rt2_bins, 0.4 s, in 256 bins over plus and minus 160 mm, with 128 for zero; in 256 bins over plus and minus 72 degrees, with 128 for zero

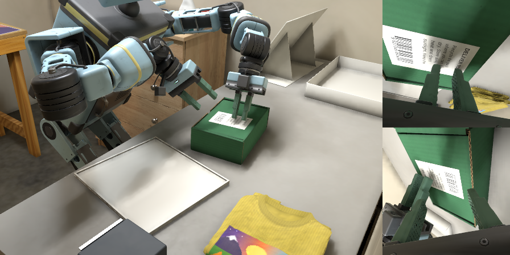R 476 -119 136, 64 34 -69, -73 2 -68, 60. L 580 -94 101, 3 -50 -87, 100 -1 4, 19. Base. Camera 859 -1009 591, -37 79 -49, 90 45 3

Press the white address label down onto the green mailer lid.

0 128 65 152 128 135 128 116 95 128 142 128 133 128 211 128 128 128
